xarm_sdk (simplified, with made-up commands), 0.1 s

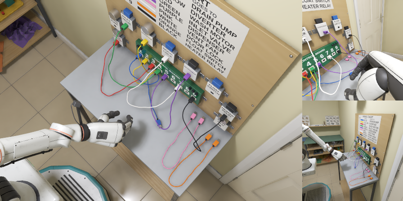R 585 -57 140, 65 26 -71, 37 -93 0, 15, tips 21 41 177, 23 93 178, 8 62 106, -14 57 93, -30 56 84. Base. Camera 362 -459 1368, 27 27 -92, 69 -72 -1
arm.set_servo_cartesian([585.4, -57.3, 140.4, 179.8, -44.5, 22.0])
arm.set_gripper_position(94)
arm.move_thumb(21.4, 41.0, 176.7)
arm.move_index(22.6, 92.7, 177.9)
arm.move_middle(8.4, 62.0, 105.8)
arm.move_ring(-13.7, 56.9, 93.5)
arm.move_little(-29.9, 55.7, 84.4)
base.move(0.0, 0.0, 0.0)

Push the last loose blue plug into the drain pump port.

arm.set_servo_cartesian([596.3, -81.7, 129.7, 179.9, -43.8, 24.5])
arm.set_gripper_position(91)
arm.move_thumb(20.9, 41.5, 176.8)
arm.move_index(22.5, 92.5, 177.8)
arm.move_middle(8.2, 62.3, 105.9)
arm.move_ring(-13.8, 56.8, 93.4)
arm.move_little(-30.3, 55.8, 84.1)
base.move(0.1, 0.1, 0.0)
